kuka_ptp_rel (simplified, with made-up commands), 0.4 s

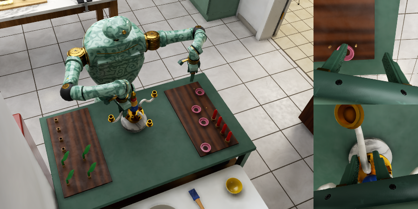R joints 114 25 -78 92 -133 133 95, 543 -99 143, 1 -1 -100, -97 -26 -1, 28. L joints 115 87 -77 125 -128 135 -117, 394 398 124, 0 0 -100, -96 27 0, 70. Torso joints 176. Base. Camera 1548 -369 1509, -57 27 -78, 38 92 4

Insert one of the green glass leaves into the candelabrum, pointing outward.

R: PTP_REL {A1 0.93, A2 0.17, A3 -0.04, A4 -0.22, A5 0.41, A6 0.58, A7 -0.58}
L: PTP_REL {A1 0.05, A2 0.03, A3 0.04, A4 0.10, A5 0.00, A6 0.06, A7 0.03}
